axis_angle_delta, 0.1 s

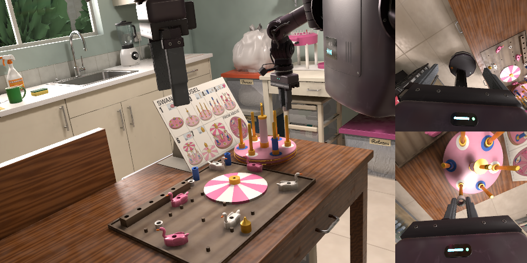R 64 -678 188, 0 0 -100, 37 -93 0, 22. L 444 159 478, 0 0 -100, 21 -98 0, 110. Base. Camera 423 702 586, -1 -95 -31, -99 6 -13

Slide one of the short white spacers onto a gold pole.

right position: 0.0 0.0 -0.6; gripper: 0.0
left position: 0.0 0.0 0.0
base: 0.0 0.0 0.0
